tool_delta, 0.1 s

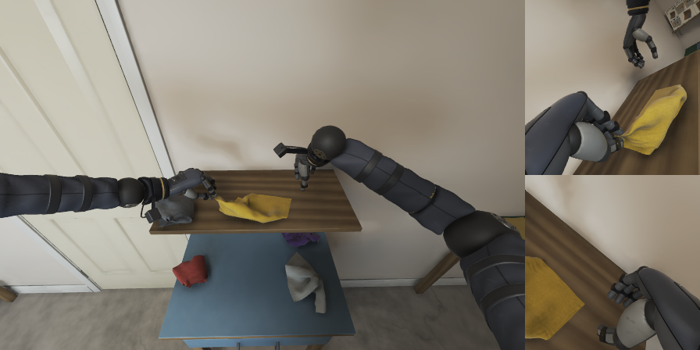R 122 411 494, 0 100 0, -6 0 100, 40, tips 15 19 124, 21 74 125, 4 75 125, -12 75 121, -28 77 109. L -159 440 467, 46 82 33, -67 57 -48, 0, tips 15 -37 125, 22 -51 126, 4 -50 126, -12 -47 121, -28 -49 109. Base. Head 0 38. Camera 1639, 0 62 79, 100 0 0

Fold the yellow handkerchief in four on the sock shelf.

R513504523499500509501t500500500i500500500r500500500l500500500 L500500500t501485495i498509497m500504498r500500500l500500500 B500500500 E500500
